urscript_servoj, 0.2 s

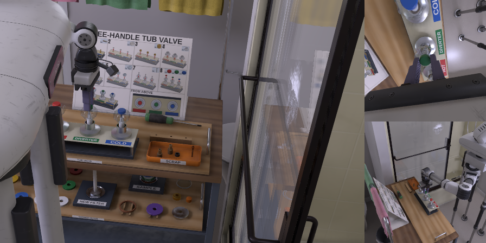R joints -34 107 86 123 73 84 11, 586 -195 1006, 0 0 -100, -98 17 0, 23. Torso joints 669. Base. Camera -644 -339 1700, 85 -10 -52, -8 -99 7
servoj([-0.5940, 1.8757, 1.5071, 2.1452, 1.2778, 1.4617, 0.2001])
rq_move(201)
set_torso([0.669])
set_base([0.000, 0.000, 0.0000])

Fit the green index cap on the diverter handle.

servoj([-0.5903, 1.8672, 1.5242, 2.1471, 1.2932, 1.4523, 0.1978])
rq_move(224)
